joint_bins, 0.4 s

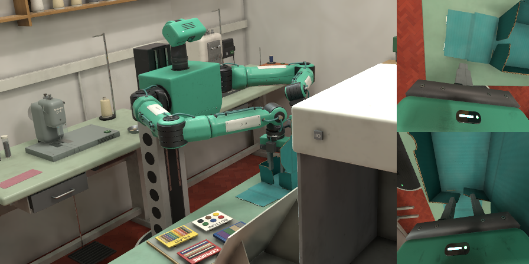R joints 91 31 -89 90 91 -90 -35, 629 -129 878, 0 1 -100, 100 8 0, 38. L joints 86 50 -86 117 73 -82 62, 567 198 871, 31 -6 -95, -11 -99 3, 0. Torso joints 516. Base. Camera 1647 -1607 1650, -65 69 -32, 74 66 -8

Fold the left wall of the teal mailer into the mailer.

128 128 128 128 128 128 128 97 129 111 122 49 166 116 65 1 127 128 128 128
